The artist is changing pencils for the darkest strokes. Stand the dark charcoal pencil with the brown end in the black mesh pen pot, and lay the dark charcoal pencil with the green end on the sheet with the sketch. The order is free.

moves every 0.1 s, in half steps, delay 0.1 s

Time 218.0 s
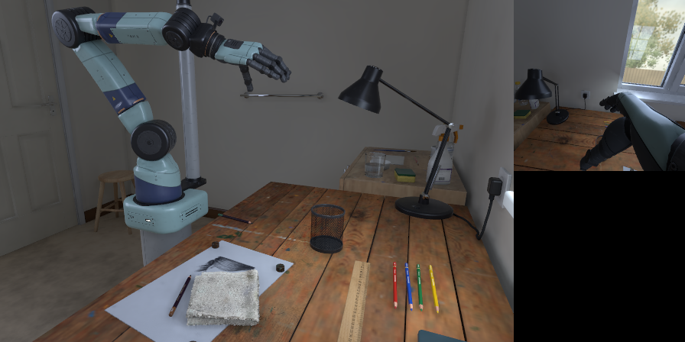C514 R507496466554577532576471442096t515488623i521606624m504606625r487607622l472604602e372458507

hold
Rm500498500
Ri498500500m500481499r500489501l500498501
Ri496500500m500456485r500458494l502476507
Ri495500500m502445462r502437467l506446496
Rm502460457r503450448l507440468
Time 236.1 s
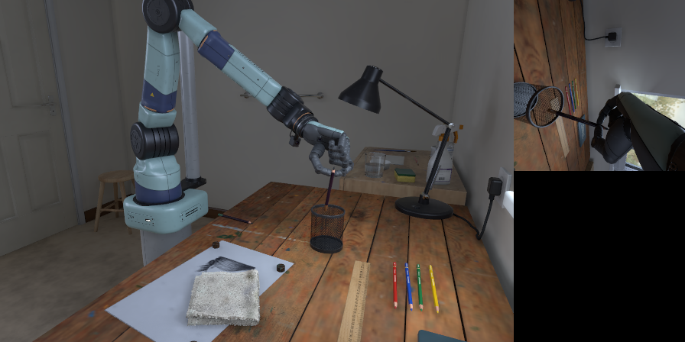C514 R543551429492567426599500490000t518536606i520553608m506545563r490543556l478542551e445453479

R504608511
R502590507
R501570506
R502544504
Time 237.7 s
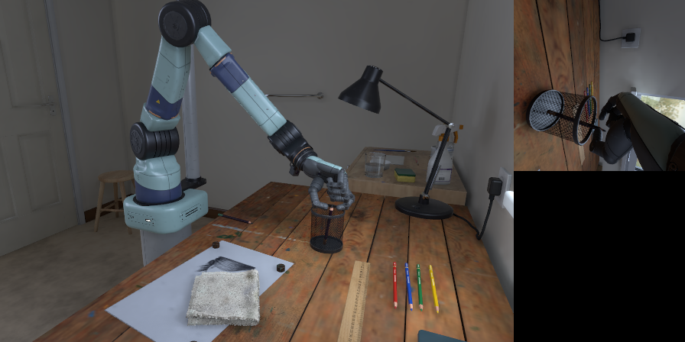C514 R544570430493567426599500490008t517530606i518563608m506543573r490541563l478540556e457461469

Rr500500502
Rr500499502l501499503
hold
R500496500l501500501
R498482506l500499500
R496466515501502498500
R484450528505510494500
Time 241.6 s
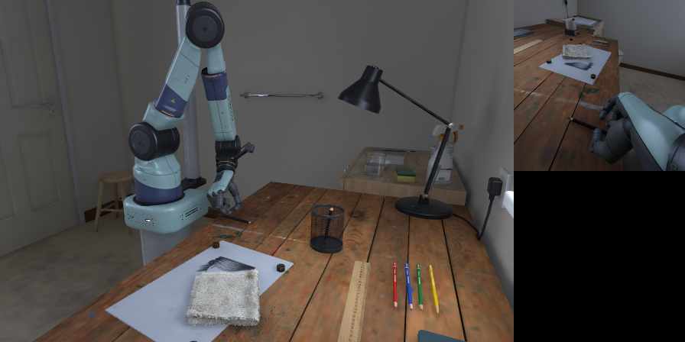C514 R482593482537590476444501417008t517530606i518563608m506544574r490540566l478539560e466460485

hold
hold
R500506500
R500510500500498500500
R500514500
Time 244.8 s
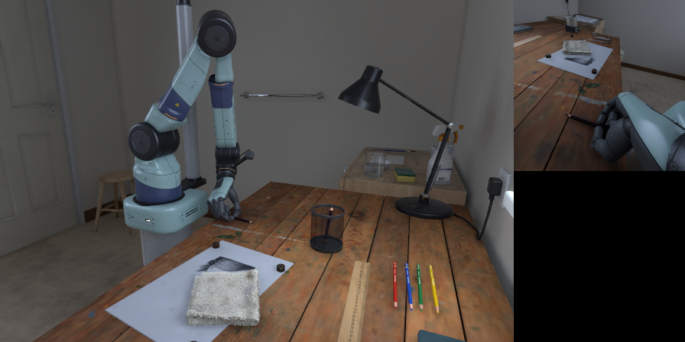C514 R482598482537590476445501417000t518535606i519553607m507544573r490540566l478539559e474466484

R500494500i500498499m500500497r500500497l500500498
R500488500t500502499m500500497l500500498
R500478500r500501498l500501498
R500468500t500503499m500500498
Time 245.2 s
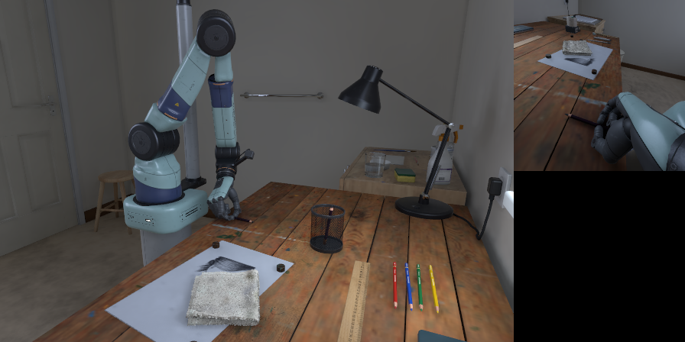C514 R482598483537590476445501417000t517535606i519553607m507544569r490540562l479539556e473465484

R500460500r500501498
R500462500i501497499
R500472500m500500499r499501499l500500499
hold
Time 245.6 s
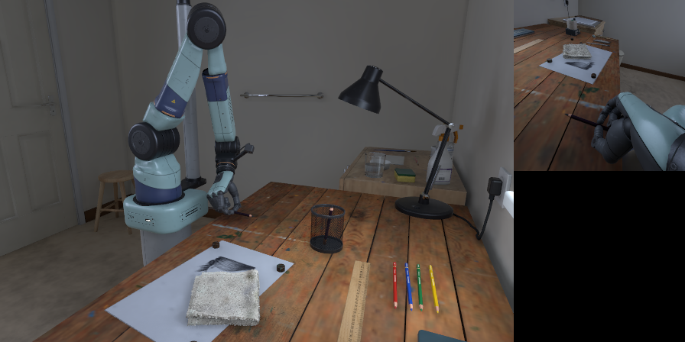C514 R482593482537590476445501417000t517536606i519553608m507544567r490541560l479540554e466460486

Rr500501499
hold
hold
R502486486499500502500
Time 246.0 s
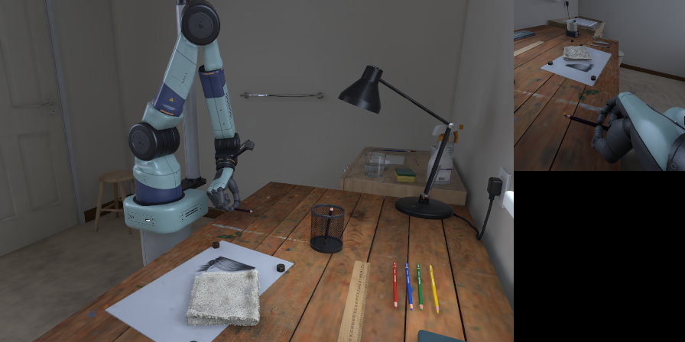C514 R482591483537590476445501417000t517536606i520553608m507544567r490542559l478540554e463458486

R506472468495500503500
R510458432488500511500
R516454399479500519500
R521458366475500524500
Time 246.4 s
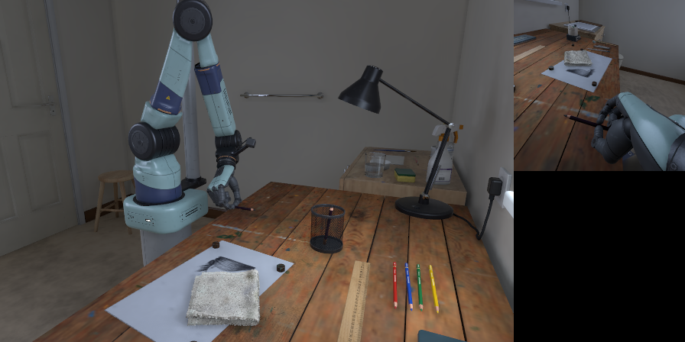C514 R483587477534590474445497417000t517536606i520553608m507544567r490542559l478540554e459456486

R523466345477500525500
R524480330489502519500t501504499i500496498m500500499
R525492323502502510500t501505498m500500498r500500499l500501499
R524508325518502500500i500495497m500501498r499501498
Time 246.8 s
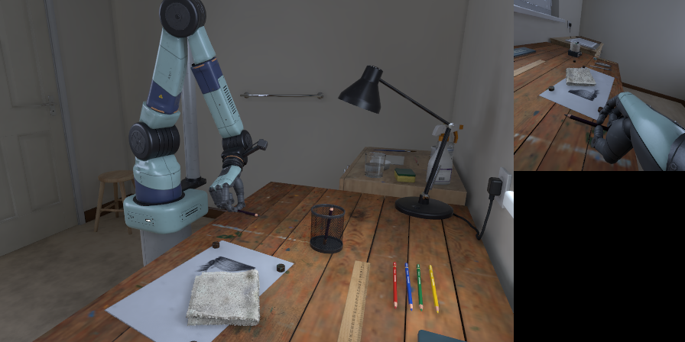C514 R486582455524591465446482418000t517536606i519553608m507544566r490542559l478540554e453455482

R523522332529500490500t501506497m500501498l500501498
R517536355529500487500r500501498
R514548384523500488500i501494496m500500499
R509558424515500492500m500500499
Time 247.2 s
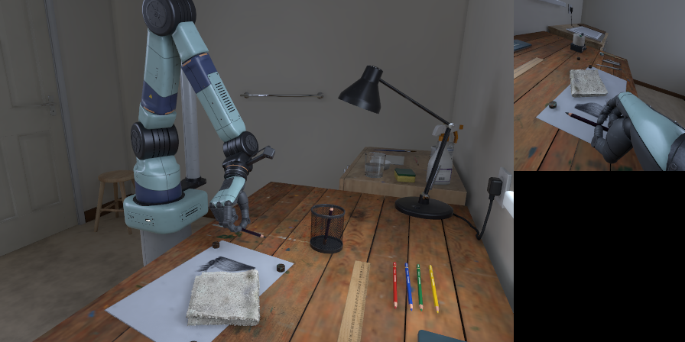C514 R490586431526594477445495417000t518536606i519553608m507545564r490543557l478541552e446455474

R506564458
R503560481
R502550494t501505498i501495497
R501532498t501504499i501496498
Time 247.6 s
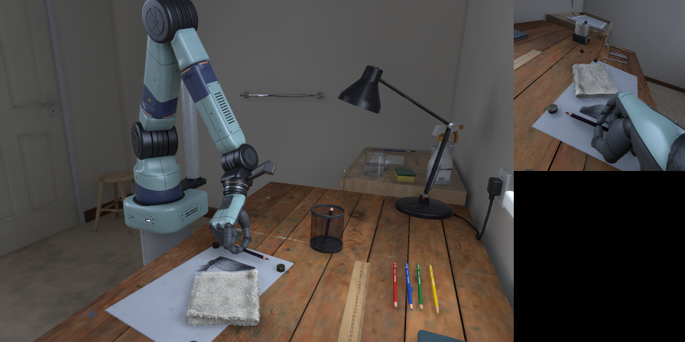C514 R491594424528594481445500417000t518536606i519553608m507545563r490543556l478541551e449460465

R500518500t501503499i501497498m500499502r500499502l501500501
Rm500499503l501499502
Rm500499503r500499503
Rm500500502l500499502
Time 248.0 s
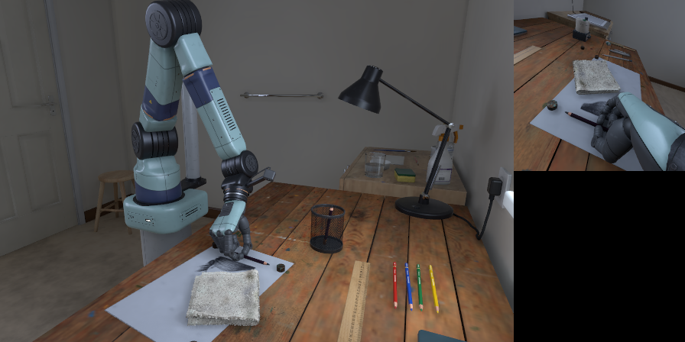C514 R491597424529594481445500417000t518536607i519553608m507544565r490542558l479541553e451463462

R500500500
Rt500502499i500498499
Rt500501500i500499500l500500499
Rt500499500i500501500m500500499r500500499
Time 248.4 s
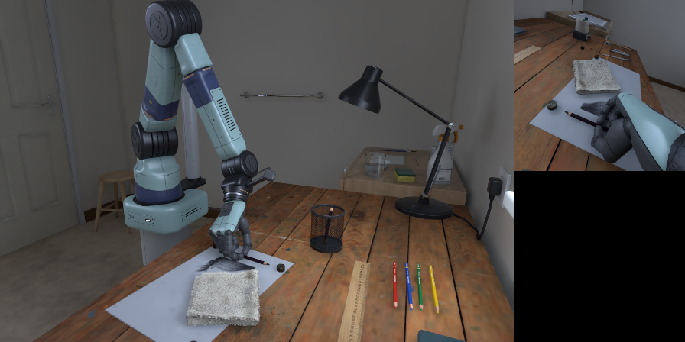C514 R491598424529594481445500417000t518536607i519553608m507544567r490542560l478540554e452463462

Rt500496500i500503500
Rt500494500i500506499
Ri499508500m500499504r500500502l500500502
Rt500499500m500500506r500500504l500500503
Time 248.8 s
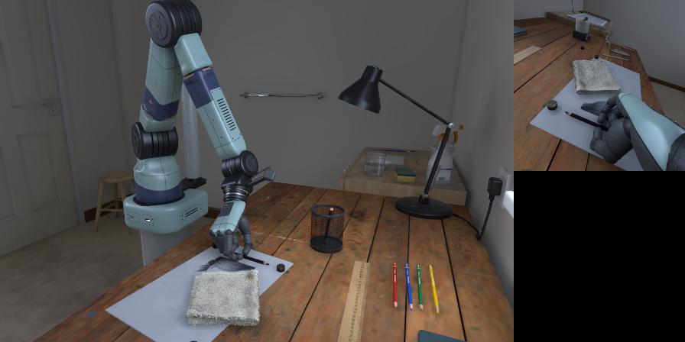C514 R491598424529594481445500417004t518531607i519558608m507544566r490542559l478540553e451463462

Rm499500506l500500503
R500498500m499500504r500500503l500500503
R500486500
R500470500m500500502r500500502
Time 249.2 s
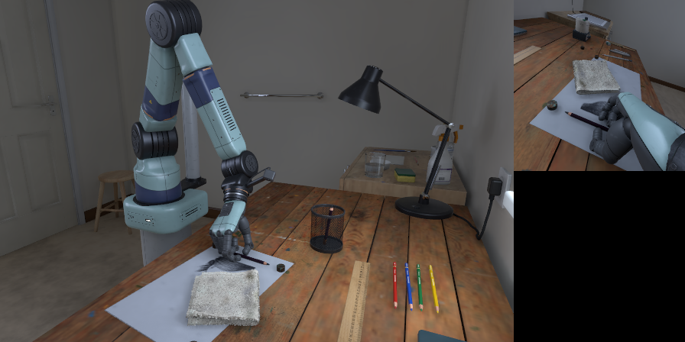C514 R491597424529594481445500417006t518531607i518562608m506543573r490542563l478540557e451463462

R497446503l501500501
R495424506498500499500t499494500i499506500r500499501
R490398512495500493500t498484502i497517501r500499501
R483380520490500487500t497482510i497524514l500499501
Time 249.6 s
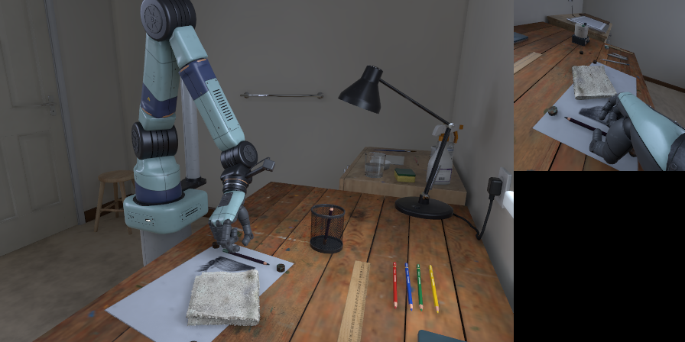C514 R491590424529594481445500417012t517528607i518566608m506543574r490541565l479540558e447459467

R477374528488500483500t499477516i498532516
R474380531487500481500t499472513i500524511
R476402529492500485500t503476505r500500501
R478426523t500487500i501505499
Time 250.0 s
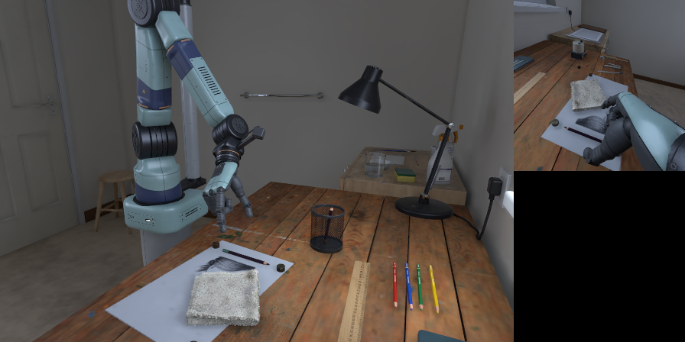C514 R488571428537590476445500417062t515496624i515603625m506543574r490541566l478539559e434449484

R486454517497498495500
Rt498499500i500502499
hold
R499498502500500500500
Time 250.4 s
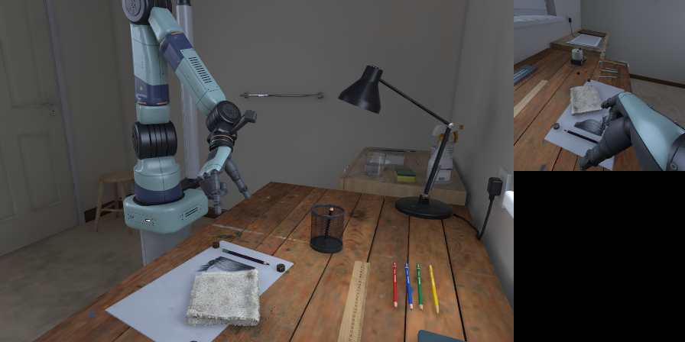C514 R486564430540588474445500416070t515488623i516603625m506543574r490540566l478539559e426446497

hold
hold
hold
hold
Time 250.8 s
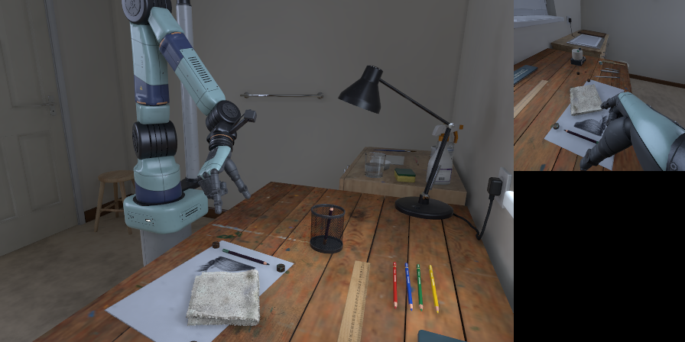C514 R486564431539588474445500416070t515488623i516602625m506543574r490540566l478539559e426446497

hold
hold
hold
hold
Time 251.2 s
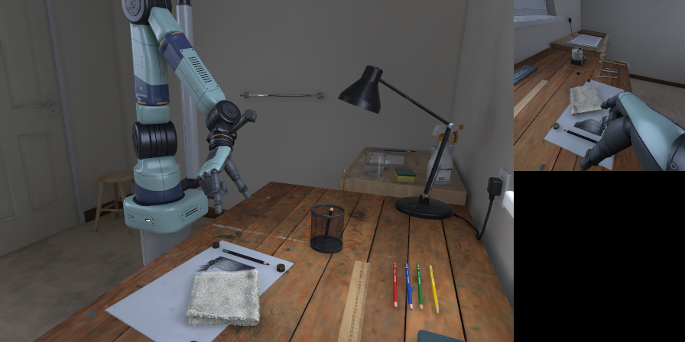C514 R486564431539588474445500416070t515488623i516602625m506543574r490540566l478539559e426446497

done
